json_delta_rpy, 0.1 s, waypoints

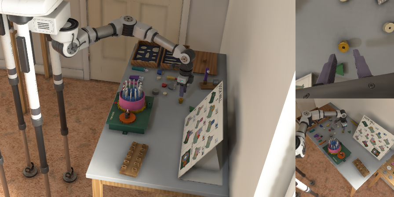R 820 155 71, 0 0 -100, 26 97 0, 34. Base. Camera 841 -1561 1272, -10 80 -59, 99 16 5

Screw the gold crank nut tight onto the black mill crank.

{"arm": {"position": {"x": -0.2, "y": -0.6, "z": -16.5}, "rotation": {"roll": 0.0, "pitch": -0.2, "yaw": -0.2}}, "base": {"forward": 0.1, "left": 0.0, "turn_left": 0.0}}
